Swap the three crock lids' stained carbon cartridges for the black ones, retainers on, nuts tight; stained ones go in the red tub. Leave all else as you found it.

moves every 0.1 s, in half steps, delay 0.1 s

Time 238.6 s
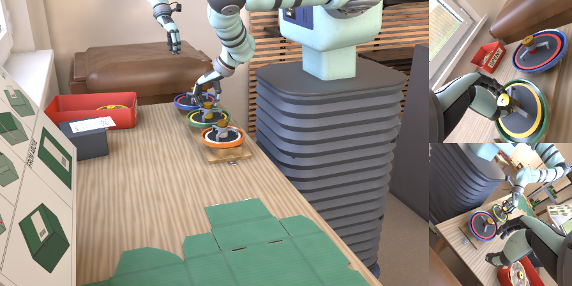C524 R462579624500600500541500409042t513512604i520567605m505566605e505509682 L492605557500600500597500476022t513479604i521445605m506444605e507519491

L501498497502594499500
L501498497500594500500
L501496497500594500500
L499496498502594499500
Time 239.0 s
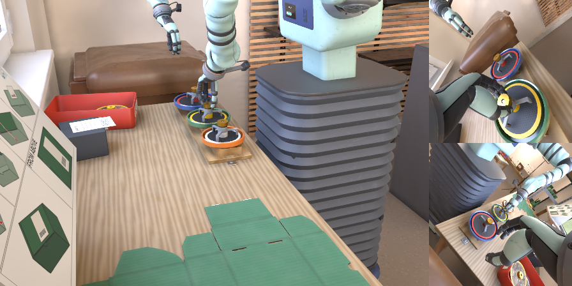C524 R462579624500600500541500409042t513512604i520567605m505566605e505509683 L492605557500600499557500418022t513479604i520445605m505444605e509509485

L499498498502594499500
L499498498500592500500e492486552
L501496497500576500500
L499498498498560501500
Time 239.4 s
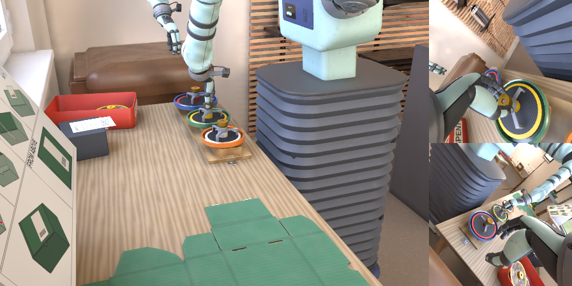C524 R462579624500600500541500409042t513512604i520567605m505566605e505509682 L493605557500600501482500402022t514479604i520445605m505444605e507503495

L499498498498552501500
L499496498500550500500
L500498500500552500500
L500498500500552500500e496524523
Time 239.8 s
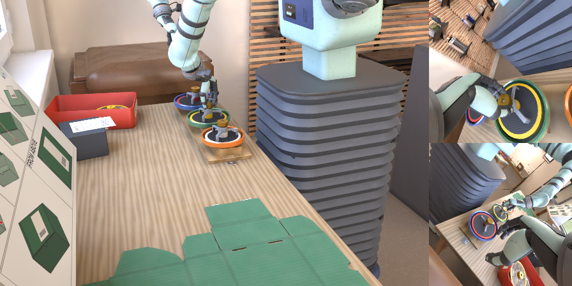C524 R462579624500600500541500409042t513512604i520567605m505566605e505509682 L493605557500600500444500417022t514479604i520445606m505444605e506505502

L500496500500552500500e496530517
L500496500500552500500e496534517
L500498500500552500500t498479493m500509496
L500498500501552502500e499522532
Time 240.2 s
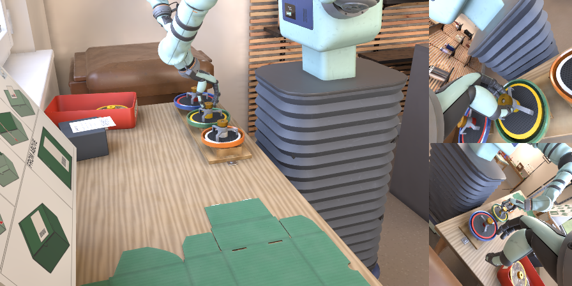C524 R462579624500600500541500409042t513512604i520567605m505566605e505509682 L492605557501600500416501446022t514479604i520445606m505444605e505510506

L500496500499552503500e499524530
L500498500498550501500
L501498502500550500500
L501496502501550502500
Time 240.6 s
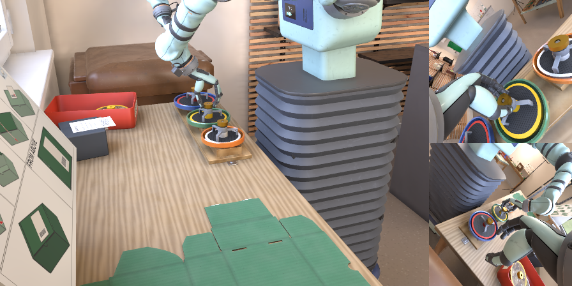C524 R462579624500600500541500409042t513512604i520567605m505566605e505509682 L492605557501600500402501482022t514478604i520444606m505443605e505515512

L503496501501530502500
L503496501500510500500
hold
hold
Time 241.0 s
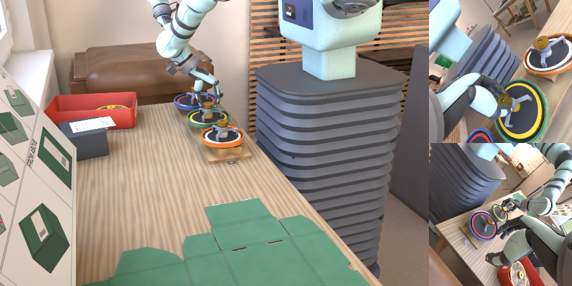C524 R461579624500600500541500409042t513512604i520567605m505566605e505509682 L492605557501600500400501500022t514478604i520444606m505443605e505515518

Lt498485495i499509497m500508497
Lt499495499i500503499m500503499
Lt500501500i500499500m500499500
Lt500501500i500499500
Lt499502500i500498500m500498500
L502498499t499502500i500498500m500498500
Lt499504500i499495500m500495500
Lt499503500m500496500
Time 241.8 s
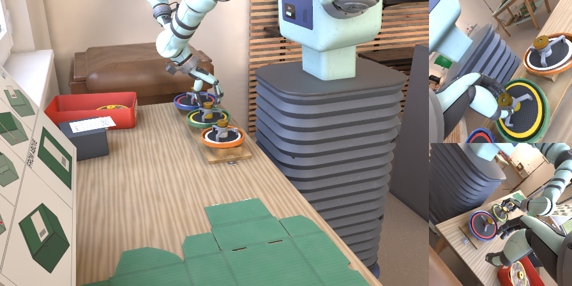C524 R461579624500600500541500409042t513512604i520567605m505566605e505509683 L492605557500600500400500500028t514482604i521440606m505440605e505515518

Lt499502500i499498500m500498500
hold
Lt499500500
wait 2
L504496499500474500500t500502500i500498500m500498500
L504496499500446500500
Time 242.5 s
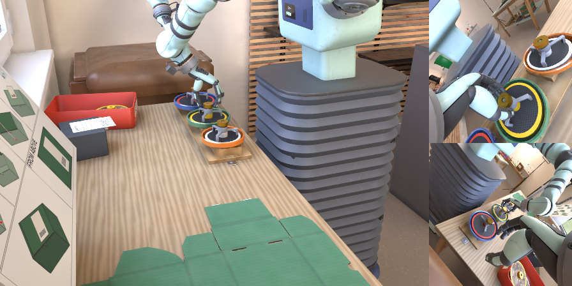C524 R462579624500600500541500409042t513512604i520567605m505566605e505509683 L492605557500600500400500500034t513484604i520438606m505438605e505515518

L501498497501422502500
L501498497500406500500
L503496497500398500500
L503496497500396500500
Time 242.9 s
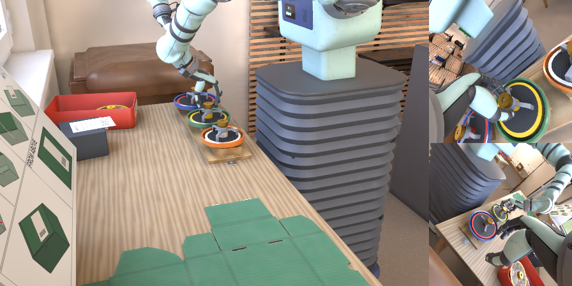C524 R461579624500600500541500409042t513512604i520567605m505566605e505509682 L492605557500600500415500447037t513486604i520436606m505436605e505514504

L504496499502396499500
L504498500502396499500
L503496501500396500500
L502496499500396500500
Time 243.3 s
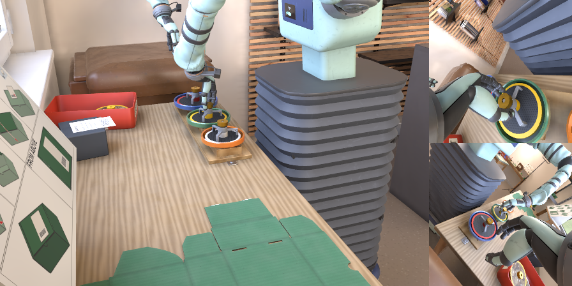C524 R462579624500600500541500409042t513512604i520567605m505566605e505509683 L492605557500600500479500402037t513486604i520436606m505436605e507508491

L502496499501396502500
L502498499501396502500
L501498497500398500500
L501498497498398501500
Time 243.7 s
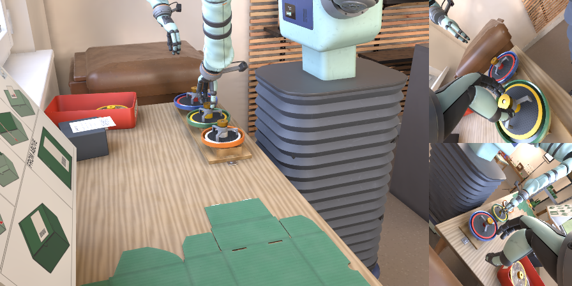C524 R462579624500600500541500409042t513512604i520567605m505566605e505509683 L492605558501600501556500417037t513486604i520436606m505436605e508501495

L504498499498396501500e490520553
L504498500499398503500t500497500i500504500m500503500e489542540
L503498501499412503500t500494500i500507500m500505500e491564516
L503498501498426501500m500505500e494572500
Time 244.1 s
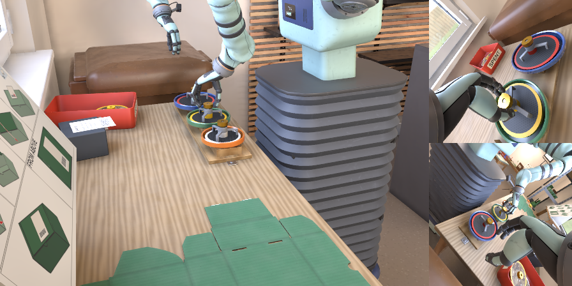C524 R461579624500600500541500409042t513512604i520567605m505566605e505509682 L492605557500600501598500483037t513485604i520436606m505436605e506507502

L502498499500450500500t500495500i500507500m500505500e497560499
L502498499501472502500t500496500i500507500m500505500e499538498
L502498499499488503500t500501500i500502499m500505500
Lt500499500i500504499m500501500
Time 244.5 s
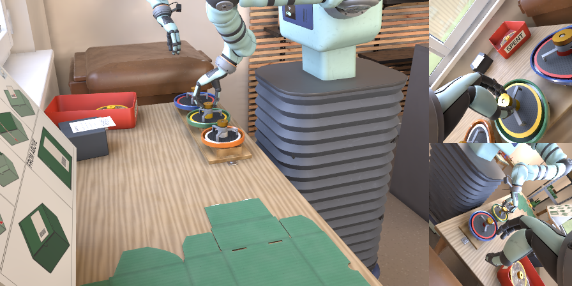C524 R461579624500600500541500409042t513512604i520567605m505566605e505509682 L492605557500600501598499521026t513481605i520443606m505441605e505519502

L502498499500500500500t501490498i499507498m500503498
Lt502482495i499510497m500506497
Lm500507497
hold
L502496499500504500500i498510498
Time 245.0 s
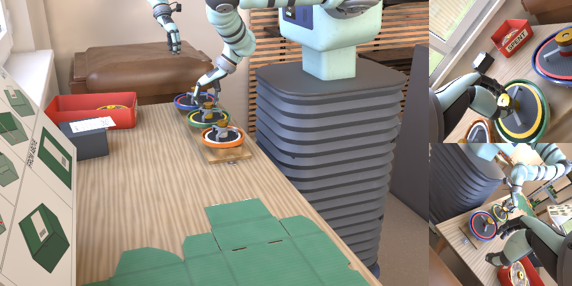C524 R462579624500600500541500409042t513512604i520567605m505566605e505509683 L492605557500600500597500525022t513479604i521445605m505444605e505519502

L502496499500518500500
L502496499500534500500
L502496499500542500500t501483496i498511497m500507498
L504498499500544500500t500481494i498512496m500508497
